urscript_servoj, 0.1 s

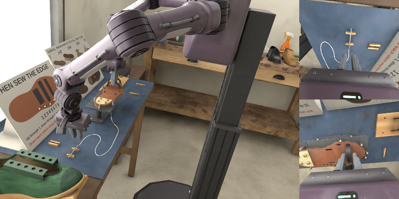R joints 86 24 -109 96 -69 -6 -18, 443 -75 146, 0 0 -100, -1 -100 0, 22. L joints 79 57 -120 84 -41 15 29, 458 296 60, 0 -34 -94, 100 -1 0, 14. Torso joints 860. Base. Camera 109 1043 646, 12 -89 -44, -97 -20 14
servoj([1.4950, 0.4132, -1.9071, 1.6669, -1.2109, -0.1068, -0.3109]) # right
rq_move(204) # right
servoj([1.3740, 0.9864, -2.0952, 1.4604, -0.7073, 0.2655, 0.4987]) # left
rq_move(222) # left
set_torso([0.860])
set_base([0.000, 0.000, 0.0000])

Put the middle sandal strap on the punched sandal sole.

servoj([1.5058, 0.4221, -1.9002, 1.6812, -1.2217, -0.1014, -0.3066]) # right
rq_move(190) # right
servoj([1.3736, 0.9874, -2.0954, 1.4613, -0.7063, 0.2647, 0.4984]) # left
set_base([0.000, 0.000, -0.0002])
